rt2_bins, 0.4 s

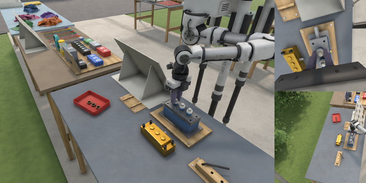R 499 161 117, 0 0 -100, -100 1 0, 24. Base. Camera 1037 599 639, -48 -66 -58, -81 58 0

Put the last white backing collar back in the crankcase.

0 128 128 128 128 128 128 167 128 128 128
